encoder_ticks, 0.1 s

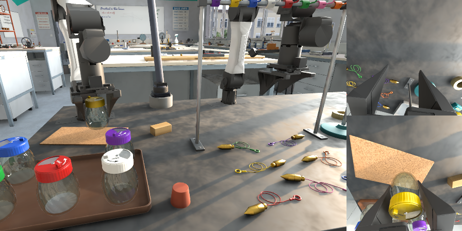R joints 13 -16 130 59 91 5, 240 -257 67, 13 1 -99, -15 99 -1, 64. L joints 0 5 102 74 90 5, 306 295 112, -1 -1 -100, -8 100 -1, 75. Camera 858 -229 275, -89 30 -34, 32 95 0
2199,1866,3524,2715,3083,2100,64,2047,2100,3209,2891,3067,2100,75

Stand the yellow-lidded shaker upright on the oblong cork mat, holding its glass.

2214,1855,3570,2685,3083,2103,54,2047,2100,3209,2891,3067,2100,75
